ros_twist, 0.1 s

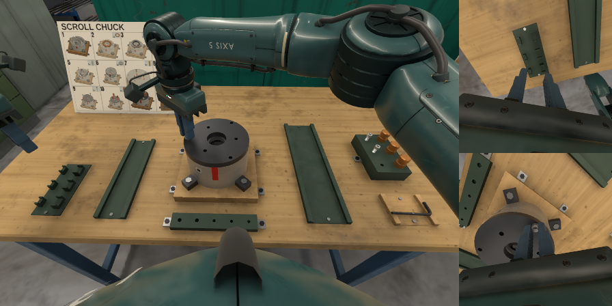R 480 114 1003, 0 0 -100, 67 74 0, 10. L 409 443 1027, 1 0 -100, -49 -87 -1, 29. Base. Head 2 47. Camera 109 2 1330, 68 2 -73, 3 -100 0

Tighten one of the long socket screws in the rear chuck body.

right_twist: {linear: {x: -0.003, y: 0.006, z: -0.001}, angular: {x: -0.01, y: 0.00, z: -2.11}}
right_gripper: {position: 0.000}
left_twist: {linear: {x: 0.000, y: 0.000, z: 0.000}, angular: {x: 0.00, y: 0.00, z: 0.00}}
left_gripper: {position: 0.029}
cmd_vel: {linear: {x: 0.000, y: 0.000}, angular: {z: 0.00}}
head: {pan: 0.00, tilt: 0.00}
